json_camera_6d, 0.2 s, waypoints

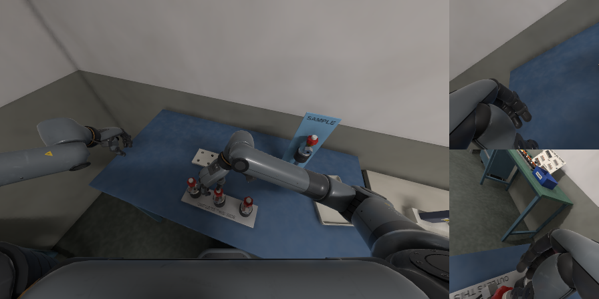R -43 148 559, 0 62 78, -94 27 -21, 22, tips 17 28 124, 25 66 124, 6 67 125, -13 40 66. L -401 -3 603, 0 62 79, -1 79 -62, 27, tips 17 -25 124, 25 -68 124, 6 -69 124, -13 -40 67. Base. Head 0 52. Camera 696, 0 -62 -79
{"right": {"position": [-0.043, 0.148, 0.559], "rotation": [0.340, 0.736, -0.586, -0.940, 0.266, -0.212], "gripper": 0.022, "thumb": [0.017, 0.028, 0.124], "index": [0.025, 0.066, 0.124], "middle": [0.006, 0.067, 0.125], "ring": [-0.013, 0.040, 0.066]}, "left": {"position": [-0.401, -0.003, 0.603], "rotation": [1.000, 0.013, -0.004, -0.013, 0.788, -0.616], "gripper": 0.027, "thumb": [0.017, -0.025, 0.124], "index": [0.025, -0.068, 0.124], "middle": [0.006, -0.069, 0.124], "ring": [-0.013, -0.040, 0.067]}, "base": [0.000, 0.000, 0.000], "head": [0.000, 0.907]}

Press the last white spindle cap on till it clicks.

{"right": {"position": [-0.045, 0.152, 0.565], "rotation": [0.340, 0.729, -0.593, -0.940, 0.268, -0.209], "gripper": 0.023, "thumb": [0.017, 0.028, 0.124], "index": [0.025, 0.066, 0.124], "middle": [0.006, 0.067, 0.125], "ring": [-0.013, 0.040, 0.066]}, "left": {"position": [-0.400, -0.002, 0.603], "rotation": [1.000, 0.020, -0.008, -0.021, 0.787, -0.616], "gripper": 0.028, "thumb": [0.017, -0.025, 0.124], "index": [0.026, -0.069, 0.124], "middle": [0.006, -0.068, 0.124], "ring": [-0.013, -0.040, 0.067]}, "base": [0.000, 0.000, 0.000], "head": [-0.007, 0.907]}
